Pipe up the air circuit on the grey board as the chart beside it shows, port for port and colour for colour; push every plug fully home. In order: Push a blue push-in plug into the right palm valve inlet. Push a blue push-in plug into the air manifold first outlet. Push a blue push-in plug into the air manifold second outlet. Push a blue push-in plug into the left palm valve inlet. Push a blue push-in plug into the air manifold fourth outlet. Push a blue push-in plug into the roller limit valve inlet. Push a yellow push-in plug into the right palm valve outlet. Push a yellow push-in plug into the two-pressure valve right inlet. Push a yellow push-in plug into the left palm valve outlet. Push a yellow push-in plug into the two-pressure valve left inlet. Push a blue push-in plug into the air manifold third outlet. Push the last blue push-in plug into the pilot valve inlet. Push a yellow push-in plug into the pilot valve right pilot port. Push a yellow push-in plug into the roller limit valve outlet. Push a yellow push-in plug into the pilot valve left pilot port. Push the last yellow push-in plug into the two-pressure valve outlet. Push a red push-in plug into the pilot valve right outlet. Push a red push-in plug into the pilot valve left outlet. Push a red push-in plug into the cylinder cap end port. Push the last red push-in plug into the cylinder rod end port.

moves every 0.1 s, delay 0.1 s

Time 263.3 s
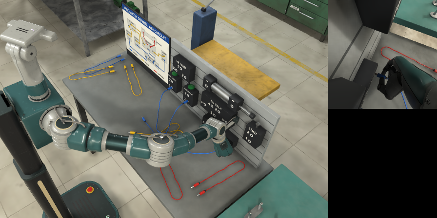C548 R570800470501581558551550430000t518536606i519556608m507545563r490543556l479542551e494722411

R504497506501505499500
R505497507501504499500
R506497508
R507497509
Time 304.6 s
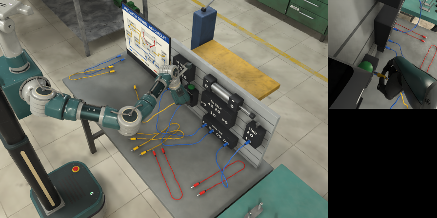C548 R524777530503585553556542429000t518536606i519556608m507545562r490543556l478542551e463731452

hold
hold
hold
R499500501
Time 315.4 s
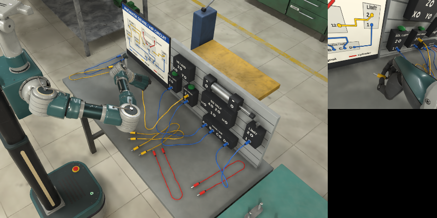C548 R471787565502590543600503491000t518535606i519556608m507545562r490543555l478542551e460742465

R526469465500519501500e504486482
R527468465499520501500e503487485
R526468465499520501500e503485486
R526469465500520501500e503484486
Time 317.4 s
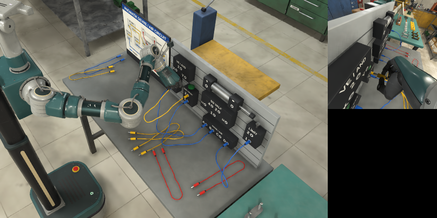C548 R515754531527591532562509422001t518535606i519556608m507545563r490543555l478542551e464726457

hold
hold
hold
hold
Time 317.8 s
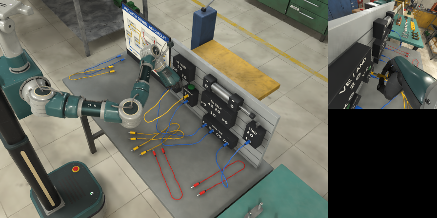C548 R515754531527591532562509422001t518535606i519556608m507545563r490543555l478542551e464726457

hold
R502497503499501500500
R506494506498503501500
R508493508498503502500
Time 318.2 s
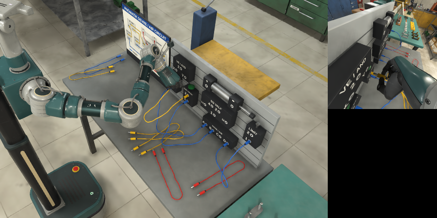C548 R516754531528591532562509422001t518535606i519556608m507545563r490543555l478542551e464726458

R508494508499502502500
R506496505
R503498503
hold
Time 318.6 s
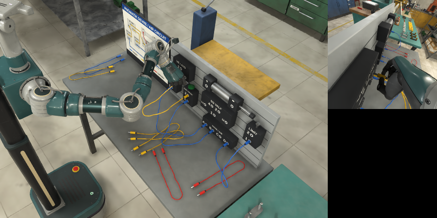C548 R520752534526592529559509420001t518535606i519556608m507545563r490543555l478542551e464724464

R499499501
hold
hold
hold
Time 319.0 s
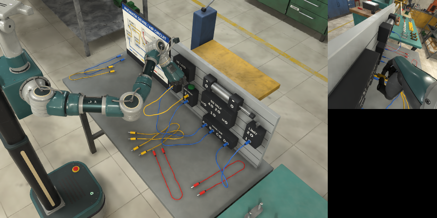C548 R520752535526592530559509420001t518535606i519556608m507545563r490543555l478542551e464724465

hold
hold
R498499501
hold
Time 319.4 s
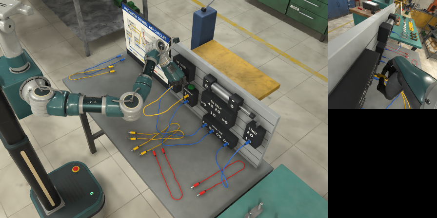C548 R520752535526592530559509420001t518535606i519556608m507545563r490543555l478542551e464724465

hold
hold
R499498501
R500498502t501510494i502490494
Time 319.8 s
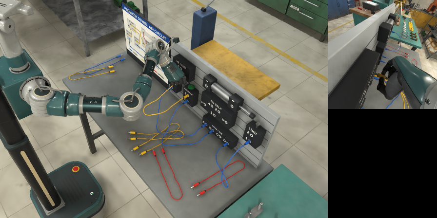C548 R520752535526592530559509420001t518535606i519556608m507545563r490543555l478542551e464724465

Rt501511494
R500499503t501513493i502487492
R500499504500501500500t501515491i501485490
R501499504t502518490i502483489
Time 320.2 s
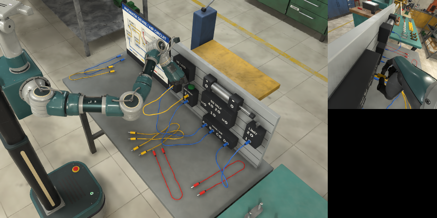C548 R520752535526592529559509420000t518535606i519556608m507545563r490543555l478542551e464724466

R502499505500502499500t503520488i504481487
R503499506500503499500t504522486i505479485
R503499506500504500500t504524484i505477483
R505498507500504500500
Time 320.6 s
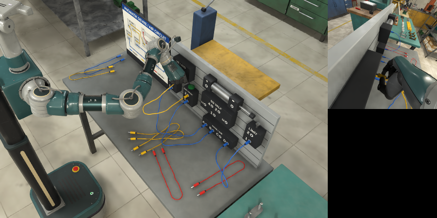C548 R521752536528592528555509417000t517536606i518556608m507545563r490543555l478542551e464724469

R506499508t505523484i506477482
R507499508
R506499507
R506499507
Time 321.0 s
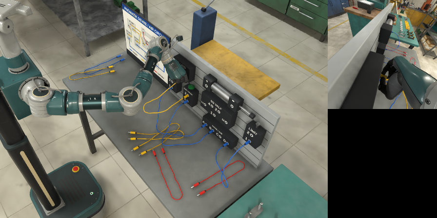C548 R523752537528592527553509416000t515537606i518557608m507545563r490543555l478542551e464723472

hold
hold
hold
R501499503t504512493i503486492
R498498500t501500500i500499500
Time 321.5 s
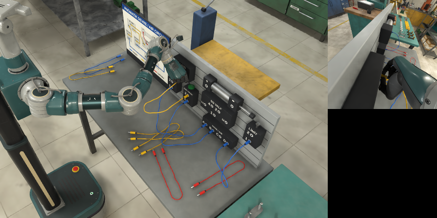C548 R523752537528592527553508416000t514537605i518557609m507545563r490543555l478542551e464723473

R498498500t500499500i500501500
R497499501t500498500i500502500
R496498500499501500500t500498500i500502500
R495496498t500497500i500502499
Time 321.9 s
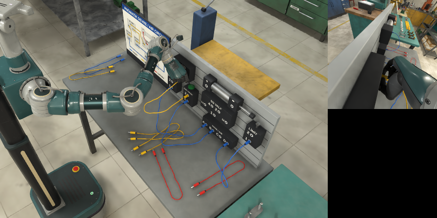C548 R523751538529592528554509416002t514536606i518559609m507545563r490543555l478542551e464723471

R493494496500500500500t501493501i499507499m500499504r500498504l501499503
R491491493t502495501i499507498m500498507e501496490
R487487489i499504499m500498507r500498507l501498506e502493488
R483484485t502499500i500499500m499499507r500500504l500499503e501494482
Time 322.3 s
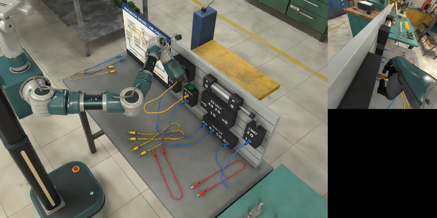C548 R521749536529592527553508416010t515530606i517565608m507544566r490542559l478541553e464722469

R478483482500497500500i500498500r500500504l500500503e501494475
R474485482500493500500i500499500l500500502e500495470
R474489483499487498500m500501502r500500502e499496467
R475493486499482496500r500500502e497499464
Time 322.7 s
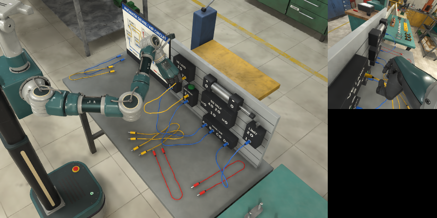C548 R513743529528592529557508418010t517529606i517565608m506543573r490541564l478540557e465720459

R476499490500477493500l501500501
R478502493501474489500r500499501
R479504494503472485500r500499501
R479505495505472483500l500500501
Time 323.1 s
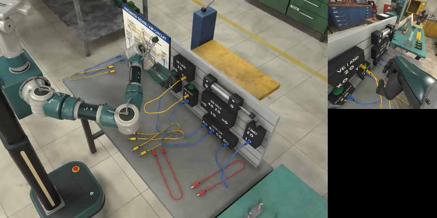C548 R503742524528589537580500440011t517529606i517565608m506544574r490541566l479539559e463721443

R479505494507472482500
R479506494509472481500
R480506494511471482500
R480506495512470484500
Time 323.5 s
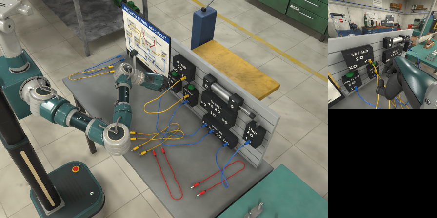C548 R495744523531577556595480475011t517529606i517565608m506544574r490540566l479539560e453722420

R481506495511468488500
R482506495510467491500
R484505495509467494500
R485505496506467497500
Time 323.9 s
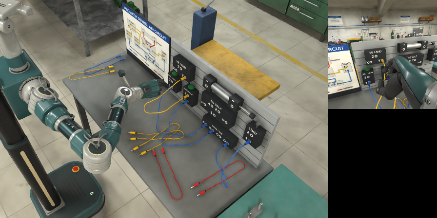C548 R486746521514562577592463513011t517529606i517565608m506544574r490540566l479539560e439718401

R487505497502471499500
R491502498500477501500
R492500499499481501500
R492500500497480501500
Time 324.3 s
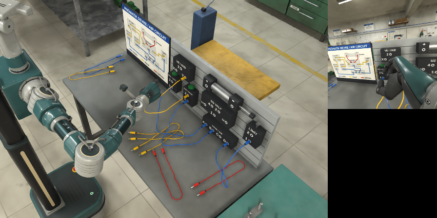C548 R479748520482558580578459547011t517529606i517565608m506544574r490540566l479539560e436715398

R489500502493473500500
R485501502490466500500
R482503502486462498500e525526530
R482502502484463496500e527526535
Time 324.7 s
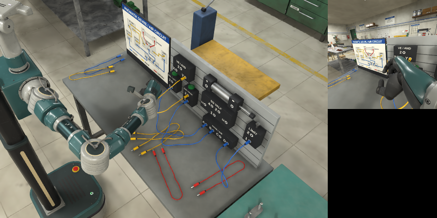C548 R474749519455564562555465576011t517529606i517565608m506544574r490540566l479539560e441718402

R488503501489476496500
R494498501496490498500
hold
hold
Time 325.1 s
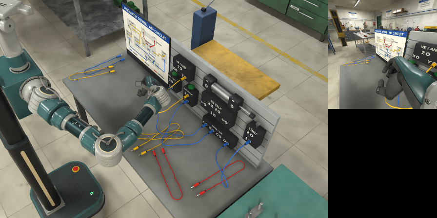C548 R469750518441574532523477595011t517529606i517565608m506544574r490540566l479539560e448725412

R490500502494483495500
R481502504488466489500
R477503507487457485500
R476503506489456484500
